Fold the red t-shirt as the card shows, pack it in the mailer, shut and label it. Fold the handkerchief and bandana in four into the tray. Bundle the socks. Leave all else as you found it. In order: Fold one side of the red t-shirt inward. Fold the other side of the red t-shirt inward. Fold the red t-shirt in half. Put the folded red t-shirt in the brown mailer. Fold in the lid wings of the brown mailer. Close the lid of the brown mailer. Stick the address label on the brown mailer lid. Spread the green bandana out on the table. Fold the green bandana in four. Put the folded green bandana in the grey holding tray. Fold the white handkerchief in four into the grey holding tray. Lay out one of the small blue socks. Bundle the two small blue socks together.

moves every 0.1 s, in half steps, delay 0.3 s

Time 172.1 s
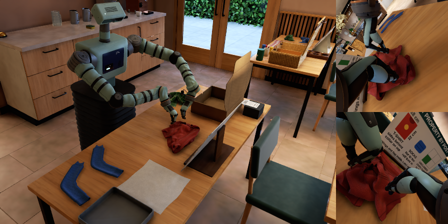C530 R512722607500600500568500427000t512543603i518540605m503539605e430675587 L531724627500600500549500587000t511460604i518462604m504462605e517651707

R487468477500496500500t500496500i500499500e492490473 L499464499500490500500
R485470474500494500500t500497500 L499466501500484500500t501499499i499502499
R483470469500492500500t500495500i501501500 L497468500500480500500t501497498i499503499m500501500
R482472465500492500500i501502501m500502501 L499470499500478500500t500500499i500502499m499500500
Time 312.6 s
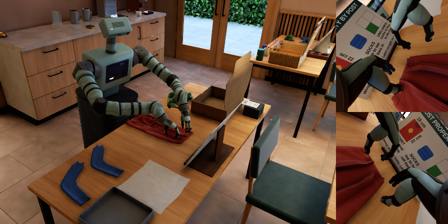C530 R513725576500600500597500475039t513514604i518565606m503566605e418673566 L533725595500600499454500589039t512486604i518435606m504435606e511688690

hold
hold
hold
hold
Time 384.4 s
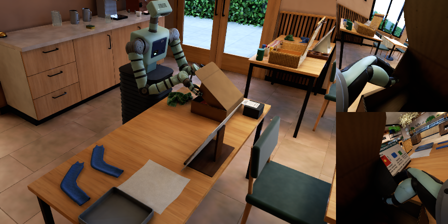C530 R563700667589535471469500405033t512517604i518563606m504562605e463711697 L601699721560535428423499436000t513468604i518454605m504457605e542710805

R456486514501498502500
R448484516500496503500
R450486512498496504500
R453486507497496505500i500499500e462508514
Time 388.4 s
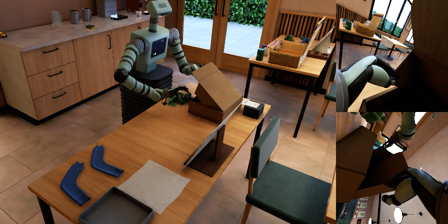C530 R537702664587505450547459578032t512517604i518562605m503562605e431664649 L601700721559535427423499437000t514468605i518456604m504456605e542710805

R525510510463488503500
R523510509467490505500
R518508508474492504500e527494495
R514504507481494503500e521494497
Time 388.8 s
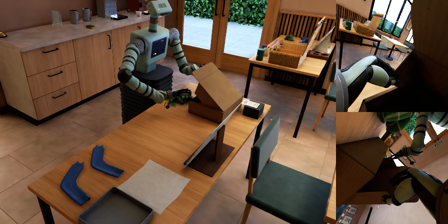C530 R543705666591494459539486591032t512517604i518562605m503562605e437664648 L601700721559535427423499437000t514468605i518456604m504456605e542710805

R507500505490498501500e511498498
hold
hold
hold
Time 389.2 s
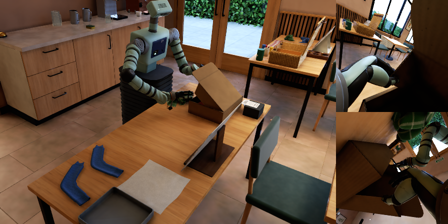C530 R546707667593489465536500593032t512517604i518562605m503562605e441663647 L601700721559535427423499437000t514468605i518456604m504456605e542710805

hold
R500496503
hold
R501496504
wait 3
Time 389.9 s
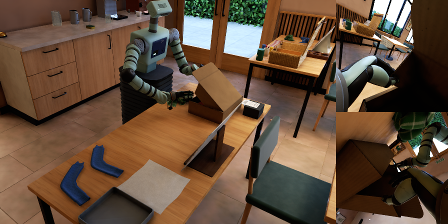C530 R546707667593490464536500593032t512517604i518562605m503562605e441663647 L601700721559535427423499437000t514468605i518456604m504456605e542710805

R504496499500504500500
R510494494500510500500
R515494490500514500500
R519492486500516500500
R524492485500514500500
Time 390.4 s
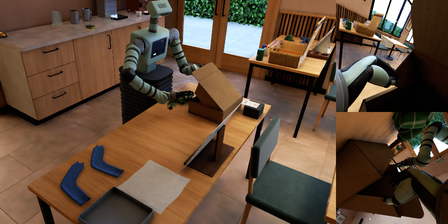C530 R547707666592490461539500592032t512517604i518562605m503562605e442664647 L601700721559535427423499437000t514468605i518456604m504456605e542710805

R527492485
R528492484
R528492484
R528492486
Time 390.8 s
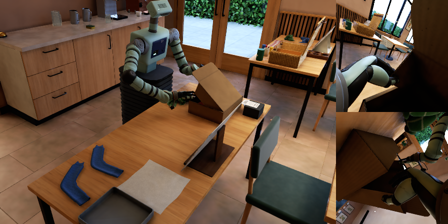C530 R552706663588490453547500588032t512517604i518562605m503562605e444666648 L601700721559535427423499437000t514468605i518456604m504456605e542710805

R526494491
R520494493
R513496497
R507496499
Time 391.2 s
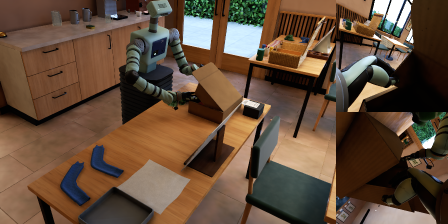C530 R558705659588490453547500588032t512517604i518562605m503562605e449666648 L601700721559535427423499437000t514468605i518456604m504456605e542710805

hold
hold
hold
Rt500504500i500496500m500495500
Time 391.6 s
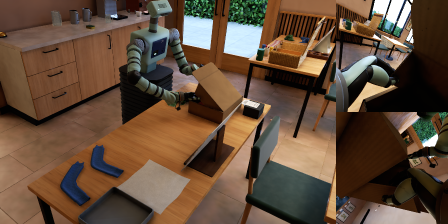C530 R561705658588490453547500588032t512517604i518562605m503562605e450667648 L601700721559535427423499437000t514468605i518456604m504456605e542710805

hold
Rt500504500i500496500m500495500
Rt500504500i500496500m500495500
Ri500496500m500495500
Rt500503500i500496500m500495500
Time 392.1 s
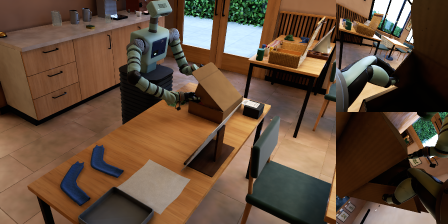C530 R561705658588490453547500588024t512521604i518558605m504557605e450667648 L601700721559535427423499437000t514468605i518456604m504456605e542710805

Rt500503500i500496500m500495500
Rt500503500i500496500m500495500
Rt500504500i500495500m500494500
Rt500504500i500495500m500494500
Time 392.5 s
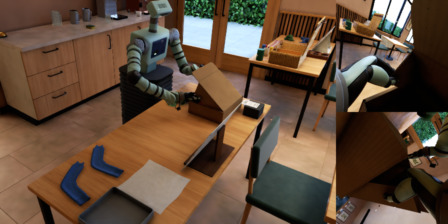C530 R561705658588490453547500588016t513524604i518553605m504551605e450667648 L601700721559535427423499437000t514468605i518456604m504456605e542710805

Rt500504500i500495500m500494500
Rt500504500i500495500
Rt500504500i500495500
Rt500501500i500497500
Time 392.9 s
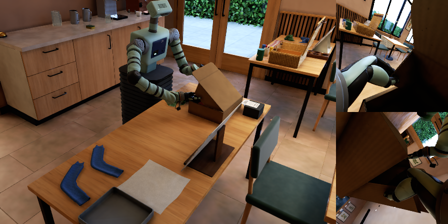C530 R561705658588490453547500588005t513528604i518547605m504544606e450667648 L601700721559535427423499437000t514468605i518456604m504456605e542710805

Rt501512496i499493497m500495497
Rt503523489i499487492m501491494
Rt504530484i498482489m501488493
Ri500483490
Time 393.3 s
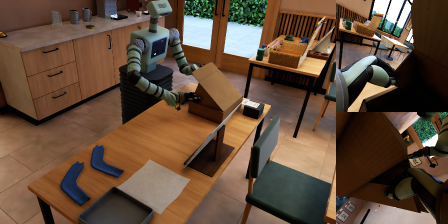C530 R561705658588490453547500588000t513530604i518543605m503543606e450667648 L601700721559535427423499437000t514468605i518456604m504456605e542710805

Rm500488493
hold
hold
hold
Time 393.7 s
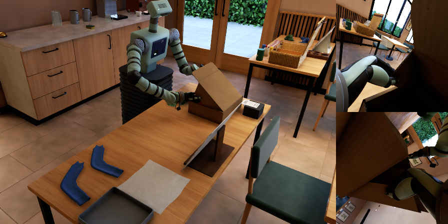C530 R561705658588490453547500588000t513532604i517542604m503542605e450667648 L601700721559535427423499437000t514468605i518456604m504456605e542710805

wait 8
Lt501496499i499503499m500502499
Lt500501500i500501500m500501500
Li500499500m500499500
Lt500502500i500498500m500498500
Lt500502500i500497500m500497500
Lt500503500i500497500m500497500
Lt500508500i500491500m500490500
Lt500510499i500488500m500488500
Lt500508500
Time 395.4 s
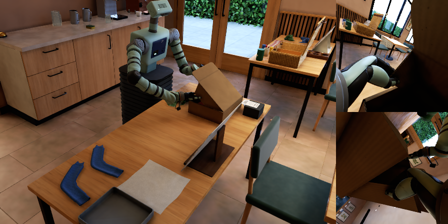C530 R561705658588490453547500588000t513533604i517542604m503542605e450667648 L601700721559535427422499437006t513471605i518453605m504453605e542710805

hold
Lm500498500
Rt503528484i499484491m502487492
hold
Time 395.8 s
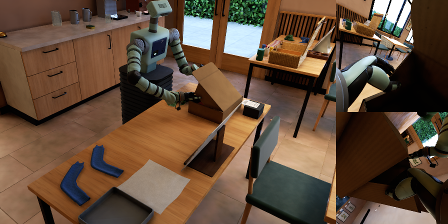C530 R561705658588490453547500588000t513533604i517542604m503542605e450667648 L601700721559535427422499437027t513481605i518441605m504442605e542710805

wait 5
L501498504
hold
hold
hold
L491494511502502499500
L479492521504504499500e500502524
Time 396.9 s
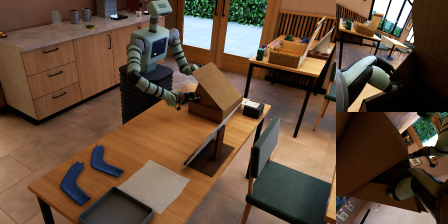C530 R561705658588490453547500588000t512533603i518542604m502542605e450667648 L601700721559535427423499437028t513481605i518441605m504441605e542710806

L469490532509508498500e492506533
L465486539510510496500e472514535
L466484540513514497500e466516534
L472478540515516495500e476512537
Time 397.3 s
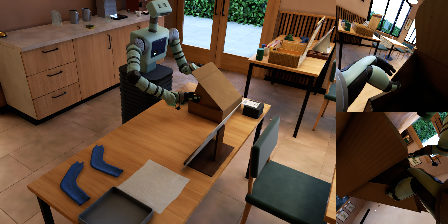C530 R561705658588490453547500588000t512533603i518542604m502542605e450666648 L597699725557537427420503440028t513481605i518441605m504441605e541711810

L477474541519518494500
L482472537522520494500
L485468534522520494500i500500501
L489464533523522493500
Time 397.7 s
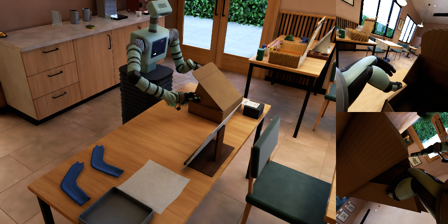C530 R561705658588490453547500588000t512533603i518542604m502542605e451667648 L589694735548546425413513453028t513481605i518441605m504441605e536713819

L494464526523524493500
Rt504528485i499485492m502486492 L498466523522522494500e539478524
L502472517517516496500e536480517
L502478511513512497500
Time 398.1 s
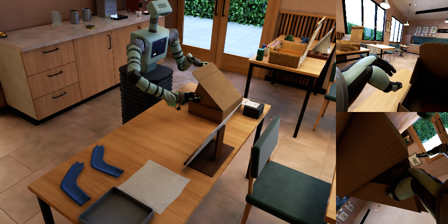C530 R561705658588490453547500588000t512533603i517542604m502542605e450667648 L587687741537557427407525472028t513481605i518441606m504441605e541711827

L501488507507508499500
hold
hold
L498486501504504499500t500496500i500504500m500502501
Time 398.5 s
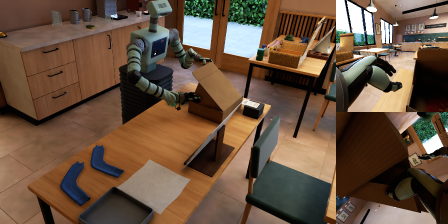C530 R561705658588490453547500588000t512533603i516542604m504542605e450667648 L587684743533563429406528481028t513481605i518441606m504441605e547708830

L497472500510508496500t500494500i500507500m500504501
L497460500515514495500t499494500m500505500
L496452498520518496500t499495500i500507500m500506500
L495446494523520493500t500495500i500507500m500506500e545474461
